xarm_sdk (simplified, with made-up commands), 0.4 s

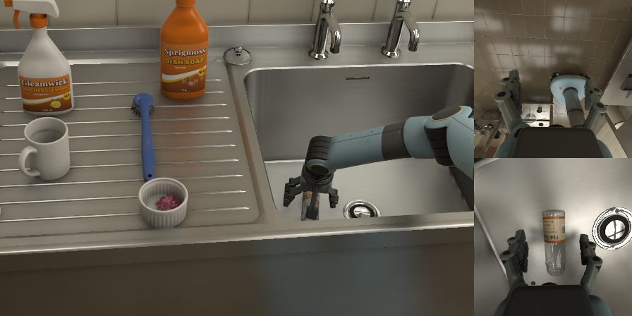R 150 -798 646, -7 -33 -94, -97 25 -1, 90. L 613 241 884, -3 0 -100, 0 -100 0, 104. Camera 603 470 1959, -15 -73 -67, -99 14 7
right.set_servo_cartesian([150.3, -798.3, 646.0, -179.1, -19.7, -105.0])
right.set_gripper_position(733)
left.set_servo_cartesian([613.4, 240.8, 883.9, -179.8, 1.8, 0.0])
left.set_gripper_position(850)

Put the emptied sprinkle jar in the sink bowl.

right.set_servo_cartesian([172.4, -817.7, 704.7, -179.1, -19.2, -105.0])
right.set_gripper_position(847)
left.set_servo_cartesian([613.4, 240.7, 883.7, -179.9, 1.8, 0.0])
